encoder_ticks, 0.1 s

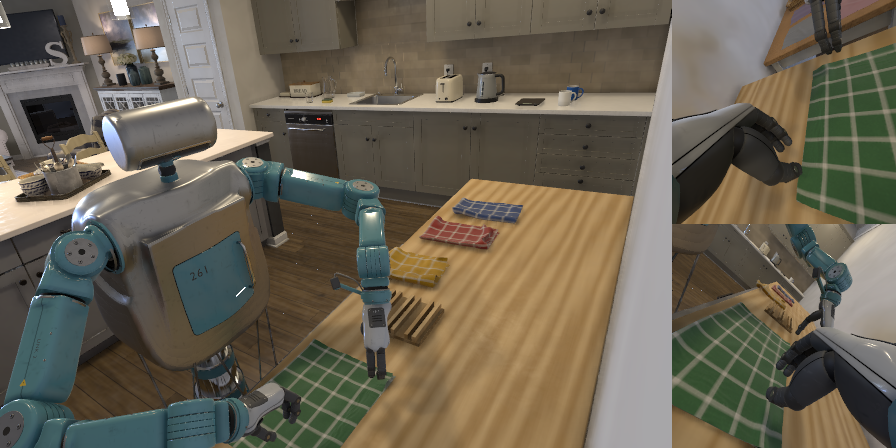R joints 40 46 -39 99 97 -66 -56, 444 -159 948, 2 26 -96, 12 96 26, 29, tips 15 25 124, 21 69 125, 4 68 125. L joints 78 31 -86 89 75 -53 9, 516 62 943, -11 2 -99, -62 78 9, 29, tips 15 -25 124, 21 -69 125, 4 -69 125. Torso joints 354. Base. Camera 912 -517 1616, -56 71 -43, 81 57 -11
2500,2570,1601,3170,3157,1299,1416,29,15,25,124,21,69,125,4,68,125,2937,2397,1073,3061,2897,1444,2151,29,15,-25,124,21,-69,125,4,-69,125,354,0,0,2048

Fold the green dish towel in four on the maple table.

2502,2565,1565,3246,3087,1310,1505,29,15,25,124,21,69,126,4,69,125,2938,2370,1068,3042,2952,1455,2041,29,15,-25,125,21,-68,125,4,-70,125,355,0,0,2048
